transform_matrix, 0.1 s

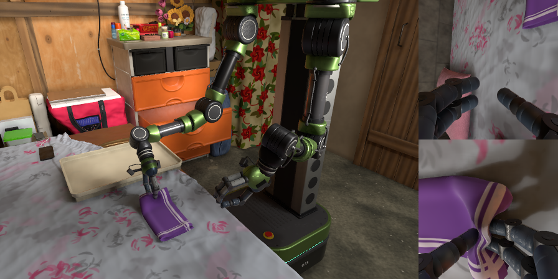R 593 -87 515, 2 23 -97, 0 -97 -23, 4, tips 0 -17 143, 12 6 142, -12 1 146. L 517 288 691, 82 -26 -51, -53 0 -85, 20, tips 0 19 146, 12 -18 146, -12 -18 146. Base. Camera 911 847 1192, -48 -77 -41, -85 53 0
right matrix: 1.000 0.004 0.021 0.593 -0.001 -0.974 0.226 -0.087 0.021 -0.226 -0.974 0.515; gripper: 0.004; thumb: 0.000 -0.017 0.143; index: 0.012 0.006 0.142; middle: -0.012 0.001 0.146
left matrix: -0.217 -0.531 0.819 0.517 -0.967 -0.001 -0.256 0.288 0.137 -0.848 -0.513 0.691; gripper: 0.020; thumb: 0.000 0.019 0.146; index: 0.012 -0.018 0.146; middle: -0.012 -0.018 0.146
base: 0.000 0.000 0.000

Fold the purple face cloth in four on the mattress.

right matrix: 0.999 0.010 0.045 0.593 0.000 -0.976 0.217 -0.072 0.046 -0.217 -0.975 0.538; gripper: 0.000; thumb: 0.000 0.005 0.133; index: 0.012 -0.001 0.139; middle: -0.012 -0.020 0.135
